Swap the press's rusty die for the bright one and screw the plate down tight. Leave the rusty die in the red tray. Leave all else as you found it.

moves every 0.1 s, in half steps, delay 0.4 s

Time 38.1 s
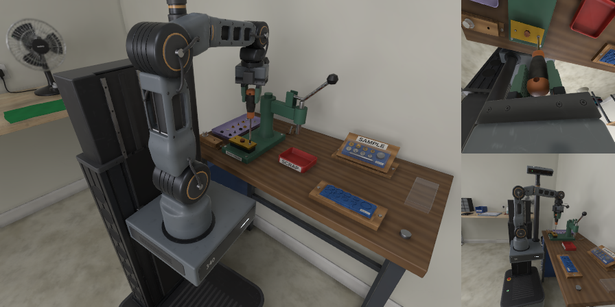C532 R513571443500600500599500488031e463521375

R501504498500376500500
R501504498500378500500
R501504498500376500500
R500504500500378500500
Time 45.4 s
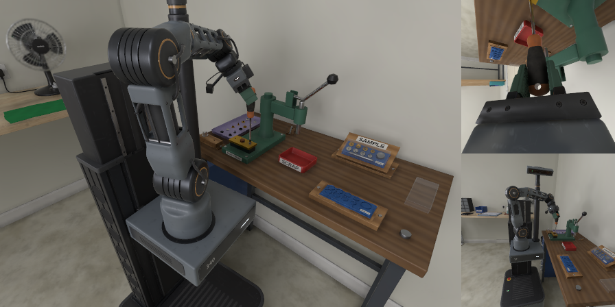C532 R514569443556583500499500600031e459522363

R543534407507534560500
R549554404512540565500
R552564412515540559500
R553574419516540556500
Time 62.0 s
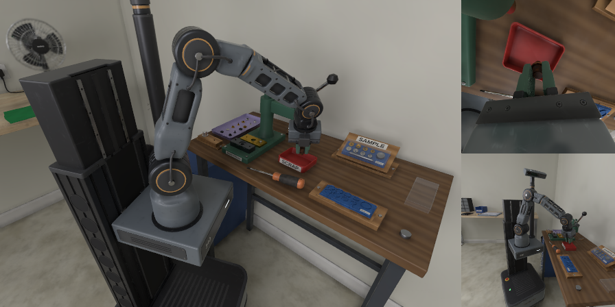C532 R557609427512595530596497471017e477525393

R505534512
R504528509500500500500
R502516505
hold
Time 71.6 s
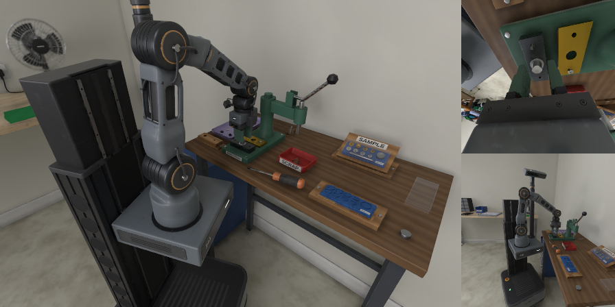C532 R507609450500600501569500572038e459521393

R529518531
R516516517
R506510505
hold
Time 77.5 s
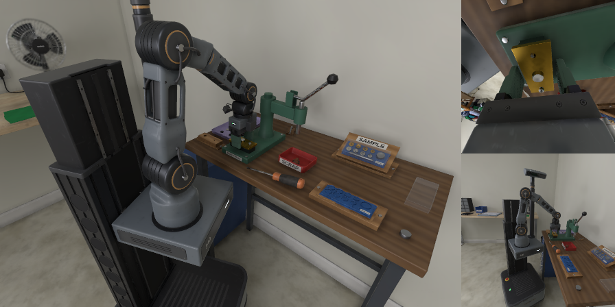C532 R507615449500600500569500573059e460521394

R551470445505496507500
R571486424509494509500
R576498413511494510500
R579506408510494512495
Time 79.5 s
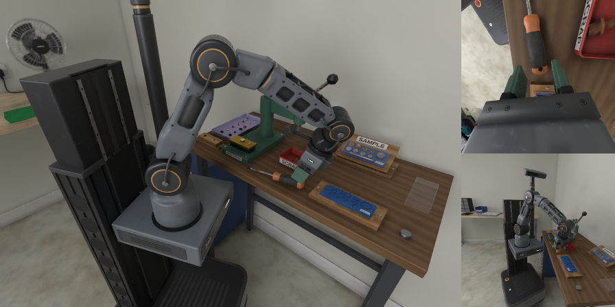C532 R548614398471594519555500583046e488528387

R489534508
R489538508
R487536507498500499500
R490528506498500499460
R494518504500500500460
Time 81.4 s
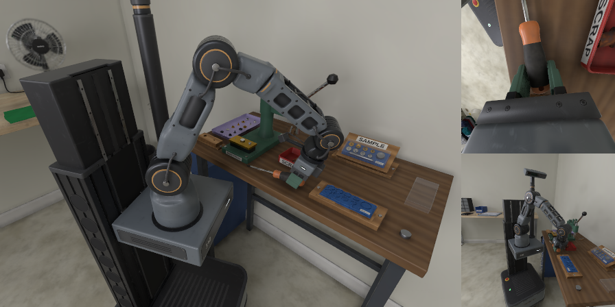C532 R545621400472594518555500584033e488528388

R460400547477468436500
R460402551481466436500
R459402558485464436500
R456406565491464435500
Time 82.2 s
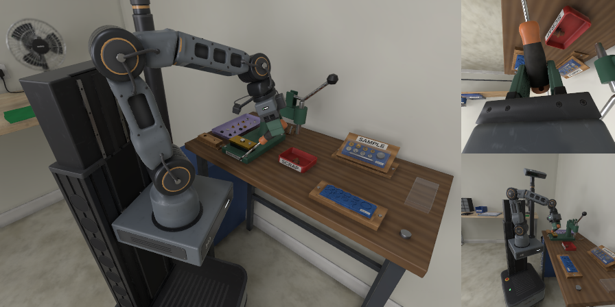C532 R530580418552585492515500599033e434525371

R465486563507470461500
R480512539502482479500
R493522514502492492500
R500518500
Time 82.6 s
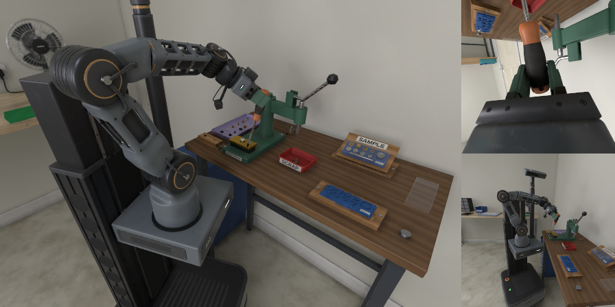C532 R520563434585552511487499599033e437529355

hold
hold
hold
hold
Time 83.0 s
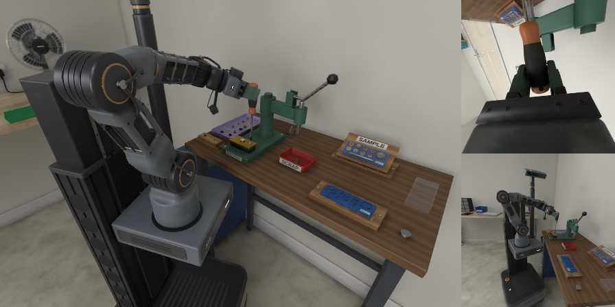C532 R517565441589539522476499597033e439529353

R498502508
R497506514
R496512516
R496514512
R496514507
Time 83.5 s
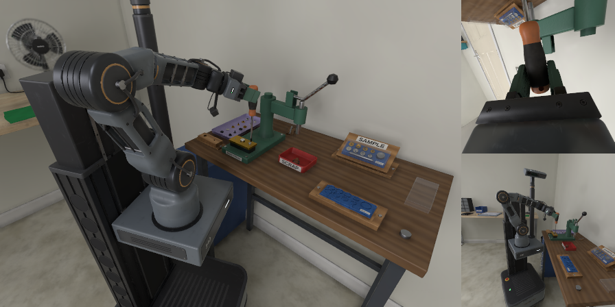C532 R516566441589540522476499597033e440529354

R498514504
R500508500
R500506500500500500500
hold
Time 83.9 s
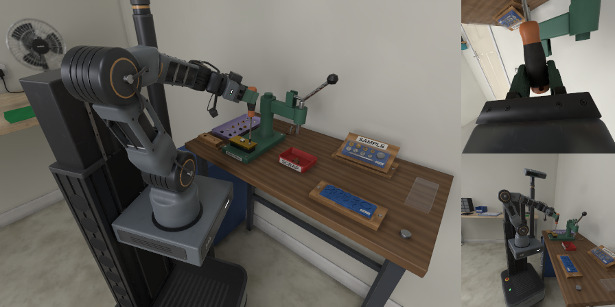C532 R516568444589539522476499597033e442528356

hold
R501508498496500516500
R501512498491500531500
R498512499488500545500
R494514499486498558500
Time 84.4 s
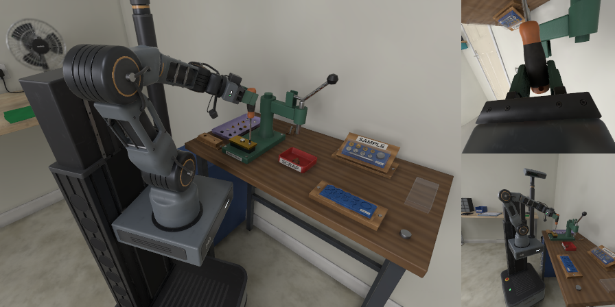C532 R516569444590539522477499597033e443527357

R493514501483496568500
R491512500482494570500
R491510500483494572500
R489510499482494574500
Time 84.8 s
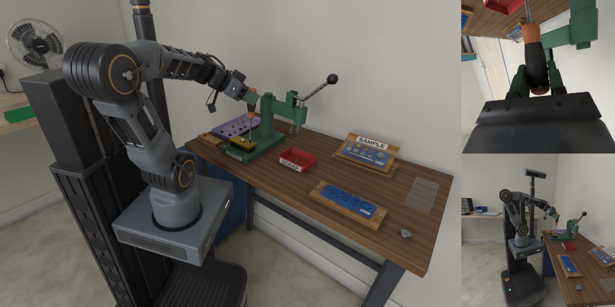C532 R516569443580558518479500598034e441527359

R489508499483494572500
R489506499485494564500
R494506499488494554500
R494504499491496545500
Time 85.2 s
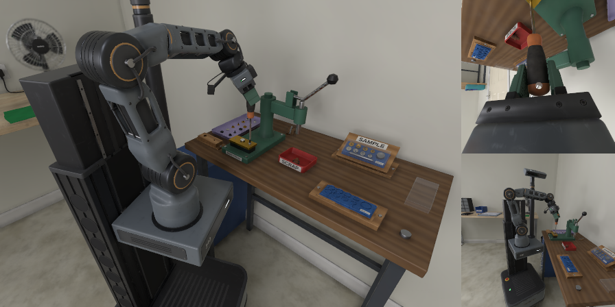C532 R515571443539592509479500598033e443523373

R496504500494496529500
hold
R496502500
hold
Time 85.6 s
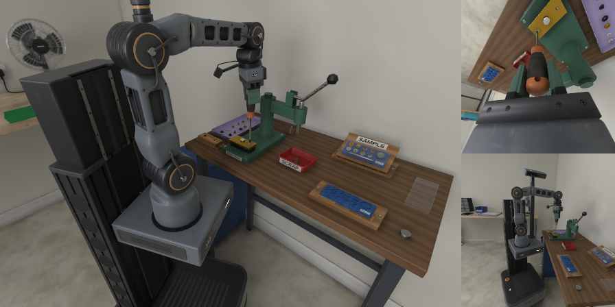C532 R514572443502600500478500598033e451521384

hold
R496504500500544500500
R494504499501590498500
R496504500501616498500
R499504502500620500500
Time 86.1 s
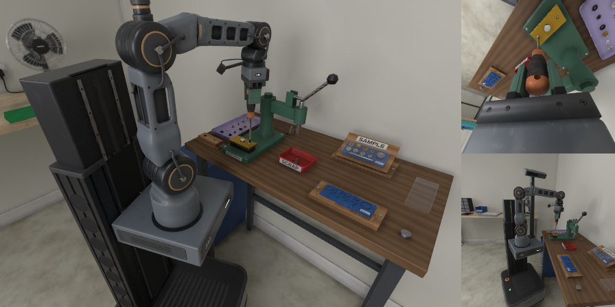C532 R513572443499600499478501598033e453521386

R501504503500620500500
R501504503500622500500
R502504501500620500500
R502504501500620500500
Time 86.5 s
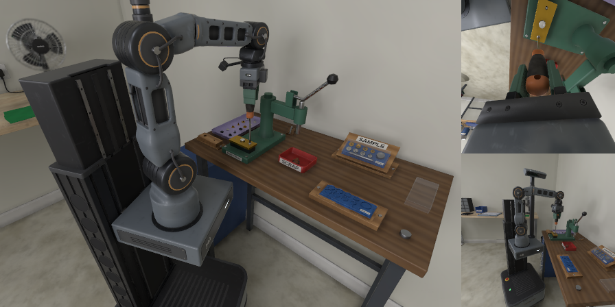C532 R513572443500600499548500588033e452521385

R502504501500618500500
R502504501500622500500
R502504501500622500500
R502504501500620500500
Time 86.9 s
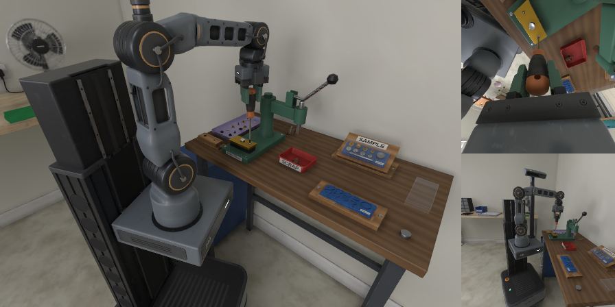C532 R513572443500600499595500532033e452521385

R502504501500620500500
R503506499502622501500
R503506499502620501500
R503506499500618500500
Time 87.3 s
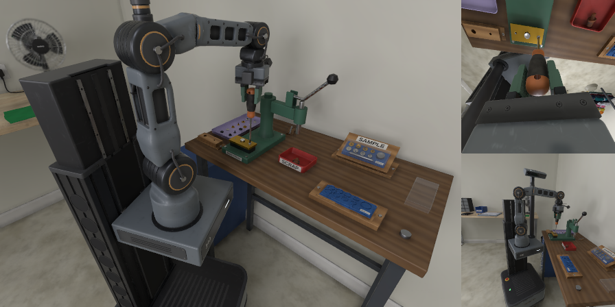C532 R513572443500600500580500440033e452521385

R503506499500620500500
R501506498500620500500
R501506498500620500500
R501506498500622500500
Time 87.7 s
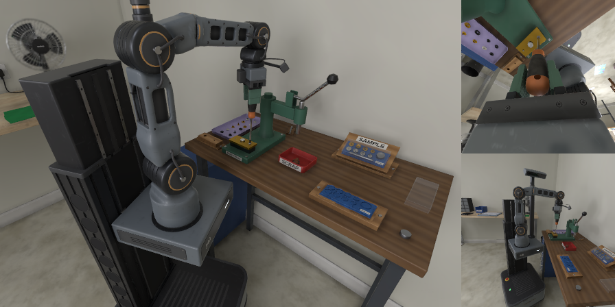C532 R513572443500600500508500400033e452521385

R501506498500622500500
R501506498500622500500
R501506498500620500500
R499506497500620500500
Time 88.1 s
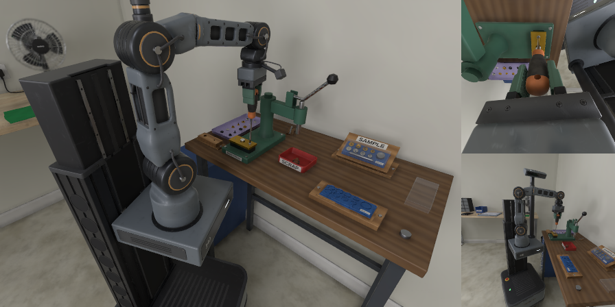C532 R513572443500600500430500429033e452521385

R498506499500620500500
R498504499500610500500
R500500500500554500500
R502494501500488500500
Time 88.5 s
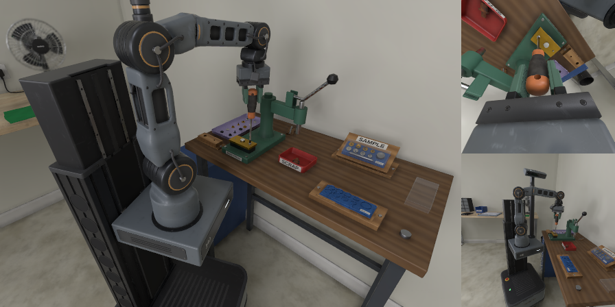C532 R513572443500600500400500495033e452521385

R502490501500432500500
R502490501501400498500
R502496501501386498500
R502498501500384500500
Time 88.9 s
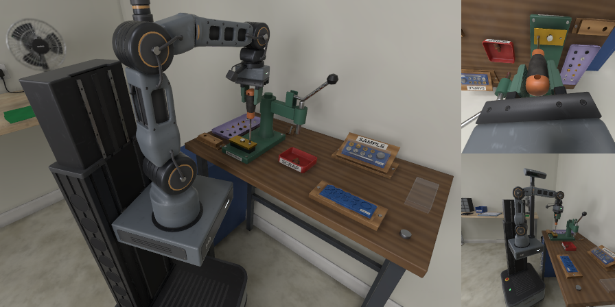C532 R513572442500600500410500544033e452521385

R502500501500382500500
R500500500500384500500
R499500502500382500500
R499500502500382500500
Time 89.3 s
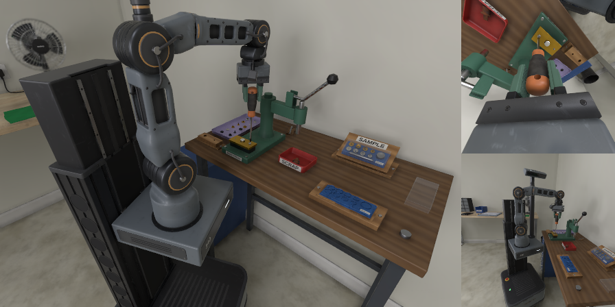C532 R513570443500600500405500470033e452521385

R499500502500384500500
R500500500500382500500
R499498502500382500500
R499498502500382500500
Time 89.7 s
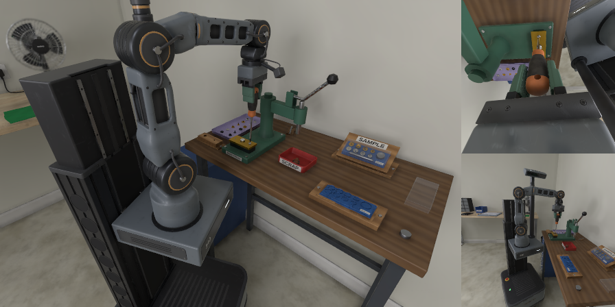C532 R513570443500600500459500409033e452521385

R497500501501382498500
R498500499501380498500
R498500499500384500500
R498500499500382500500
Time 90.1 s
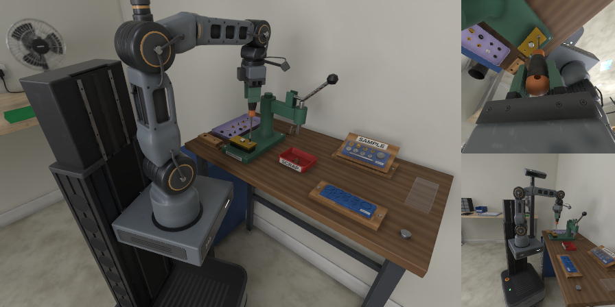C532 R513570443499600500540500409033e452521385

R498500499500382500500
R498498499501382498500
R498498499500382500500
R499500497500382500500
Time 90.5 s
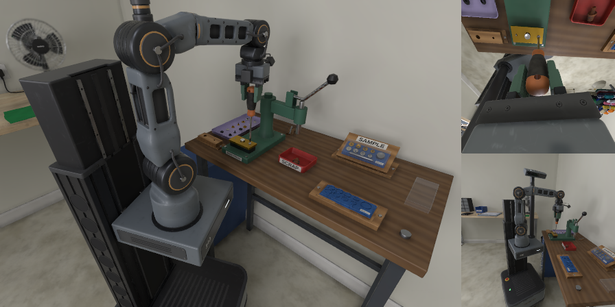C532 R513570443500600500592500460033e452521385

R501500498500384500500
R501500498501390498500
R498500499501430498500
R498500499
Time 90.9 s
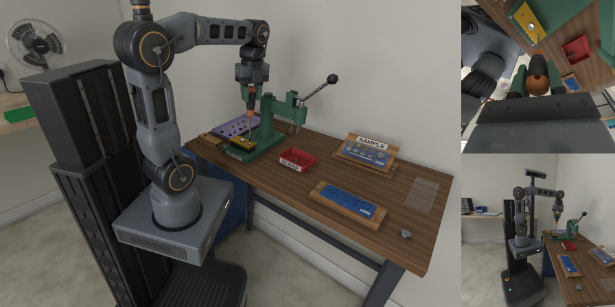C532 R513570443500600500586501551033e452521385

R500498500500496500500
hold
R500500500
R498508499
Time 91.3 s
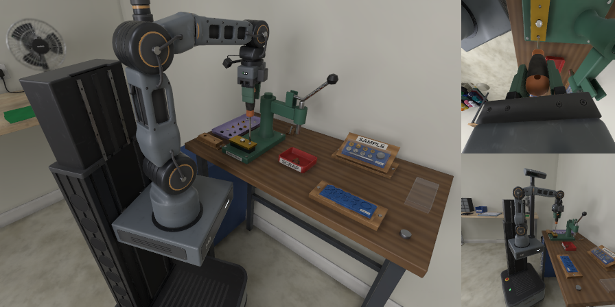C532 R512571443500600500548500587033e452521385

R498514499500506500500
R499510502500548500500
R501504503500592500500
R501504503499618502500
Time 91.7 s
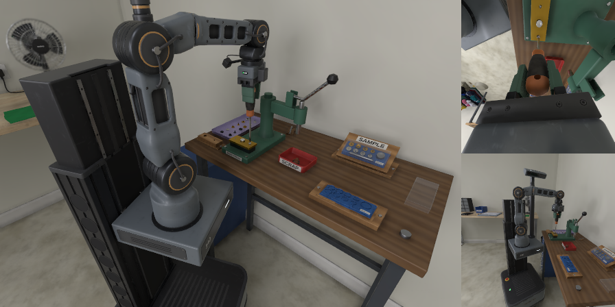C532 R513571443500600500548500588033e452521385

R501504503501624503500
R502504501502624501500
R504504502500624500500
R504504502499624502500
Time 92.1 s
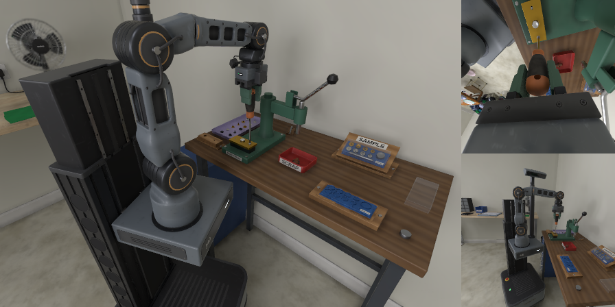C532 R512572443500600500580500560033e452521385

R504504502500624500500
R503504499500622500500
R503504499500624500500
R503504499502626501500
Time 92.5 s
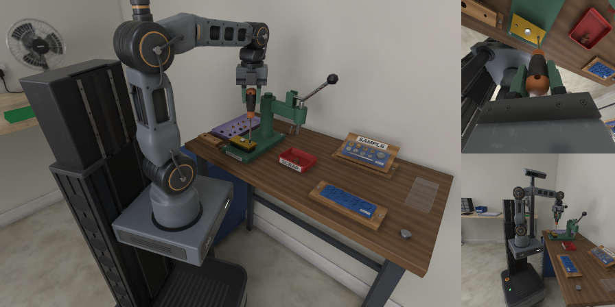C532 R513572443500600499594500466033e452521385

R503504499500624500500
R502504496500624500500
R502504496500624500500
R500504496500624500500
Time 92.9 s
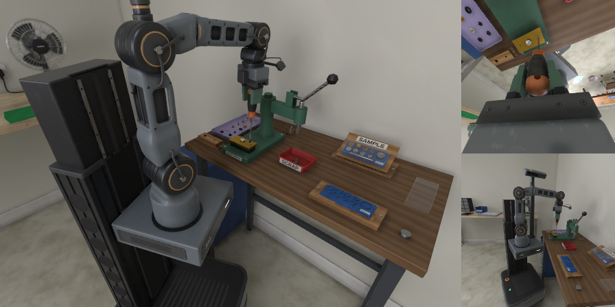C532 R513572443500600500535500406033e453521385

R501504498500622500500
R501504498500622500500
R499504497500622500500
R499504497500624500500
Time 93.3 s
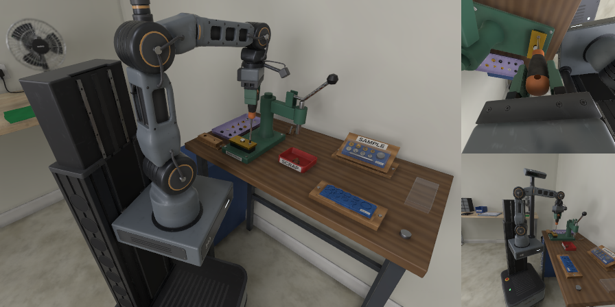C532 R514572443500600500449500414033e452521385

R498504499500624500500
R498504499500622500500
R498504499500612500500
R500498500500556500500
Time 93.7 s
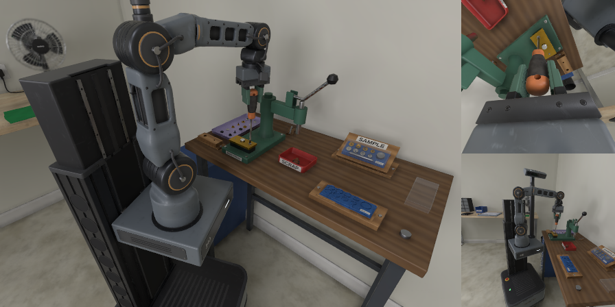C532 R513572442500600500401500484033e452521385

R500494500500490500500
R502490501500432500500
R503490499500400500500
R503494499500386500500
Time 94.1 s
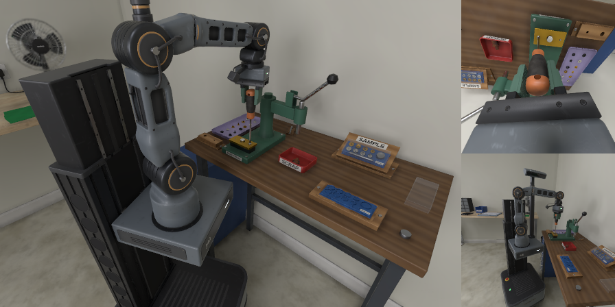C532 R513572442500600500413500550033e451521384

R502498501501384498500
R501500503501384498500
R501500503500384500500
R501500503500384500500
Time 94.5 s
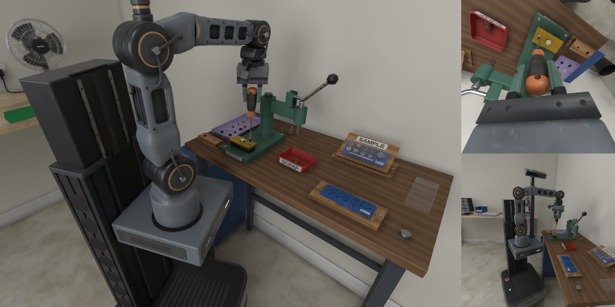C532 R513570442500600500401500490033e452521385

R501500503500382500500
R501500503501382498500
R499500502501382498500
R499500502500382500500
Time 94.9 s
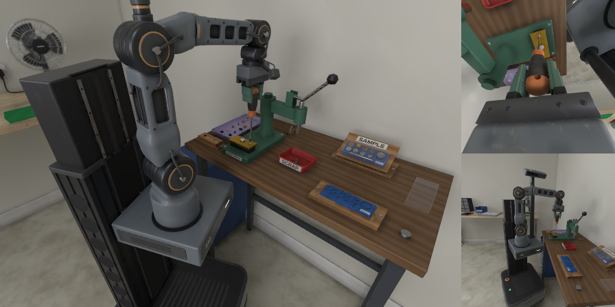C532 R514570443500600500433500426033e452521385

R499500502498382499500
R499500502498382499500
R497498501500382500500
R496498500500382500500
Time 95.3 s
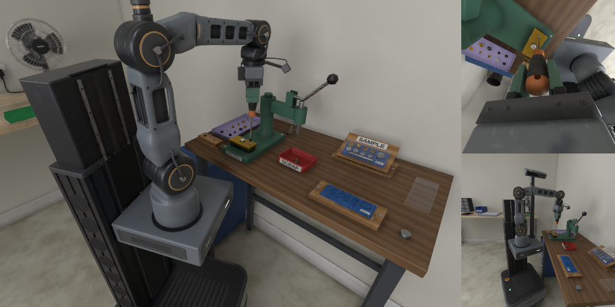C532 R513571443500600501521501402033e452521385

R498500499500382500500
R496500498500384500500
R498500499500384500500
R496498498501382498500
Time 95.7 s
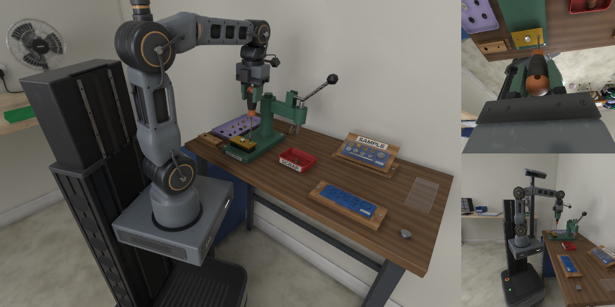C532 R513570444500600500587500451033e452521385

R498498499501382498500
R499500497500382500500
R499500497500390500500
R499500497500430500500
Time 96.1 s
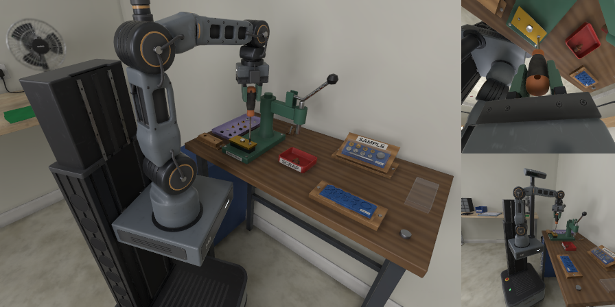C532 R513571443500600499597500522033e452521385

hold
R500500500500496500500
hold
R500500500
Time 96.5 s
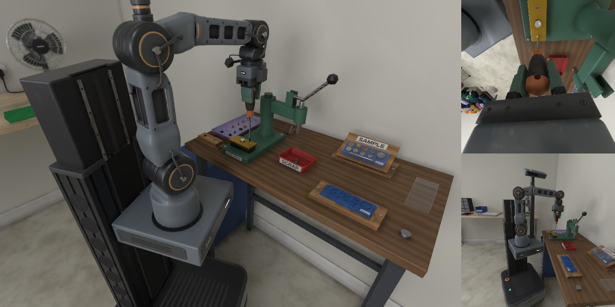C532 R512571443500600500553500585033e452521385

R500506500
R499514502500508500500
R499512502500548500500
R501506503502592501500
R501504503501618503500
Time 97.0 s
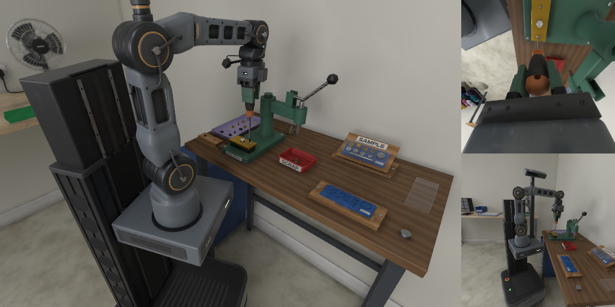C532 R512571443500600500548500588033e452521385

R503504504501624503500
R503504504500624500500
R504504502502622501500
R504504502502622501500
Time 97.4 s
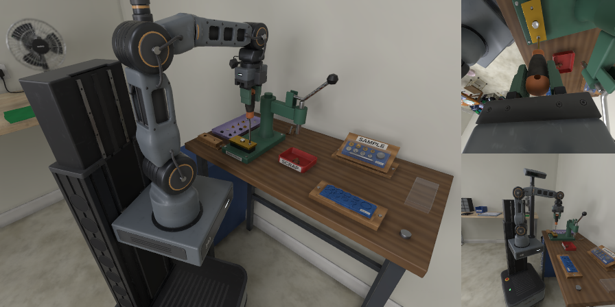C532 R512572443500600500586500551033e452521385

R504504502502624501500
R502504501500624500500
R503504499502624501500
R504504497502622501500
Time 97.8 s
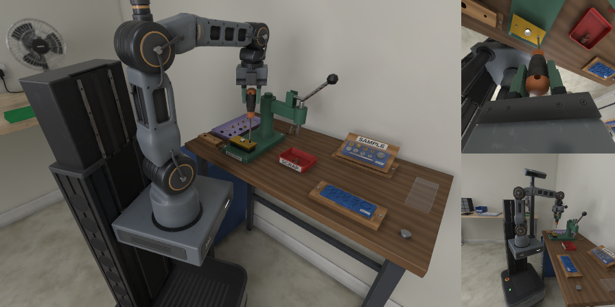C532 R513572443500600500594500466033e452521385

R504504497502624501500
R503504499500626500500
R501504498500624500500
R501504498500624500500
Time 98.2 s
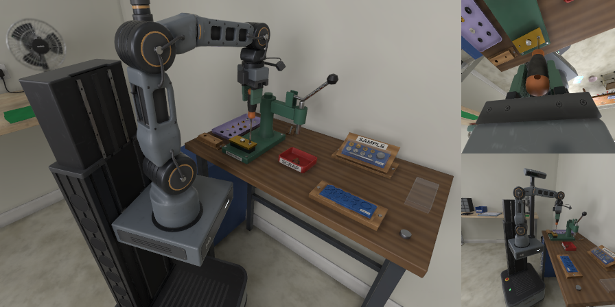C532 R513572443500600500535500406033e453521385

R500504496500624500500
R499504497500624500500
R499506497500622500500
R499506497500624500500
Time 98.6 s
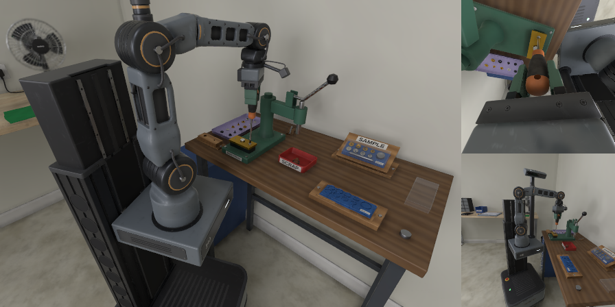C532 R514572443500600500459500409033e453521385

R496506498500622500500
R496506498500624500500
R498504499500612500500
R500500500500558500500
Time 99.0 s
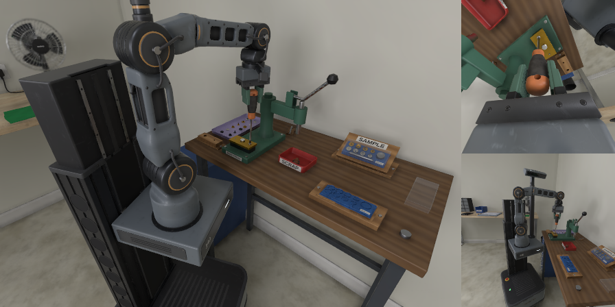C532 R513572442500600500401500483033e452521385

R500494500500488500500
R502490501500432500500
R503490499500400500500
R504496500500386500500
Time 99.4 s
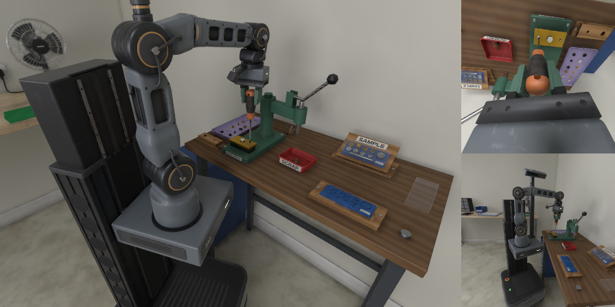C532 R513572442500600500413500550033e451521384

R504498502500386500500
R501498503500384500500
R501500503501382498500
R501500503501382498500
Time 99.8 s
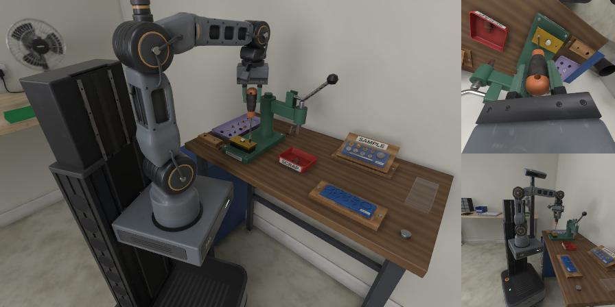C532 R513571442500600500401500489033e452521385

R501500503500384500500
R501500503500384500500
R499500502500382500500
R499500502500382500500
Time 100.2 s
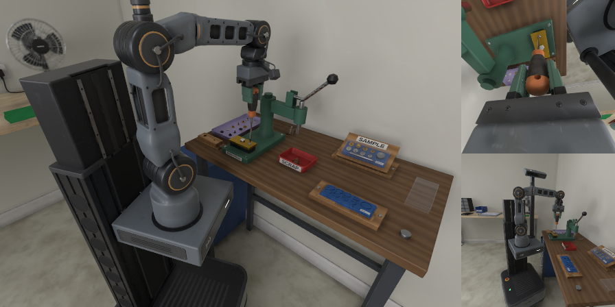C532 R514571443500600500441501419033e452521385

R499500502500384500500
R499500502500382500500
R497498501501382498500
R496498500501382498500
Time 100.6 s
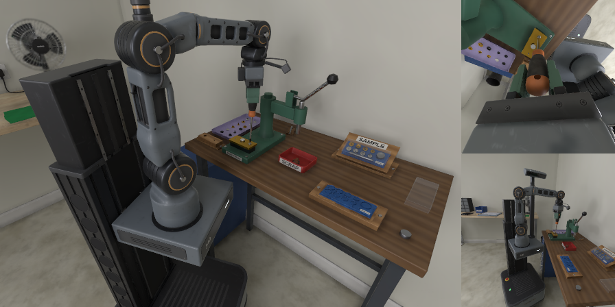C532 R514571443500600500521500402033e452521385

R496498500500382500500
R497500501500382500500
R498500499500384500500
R496500498501384498500
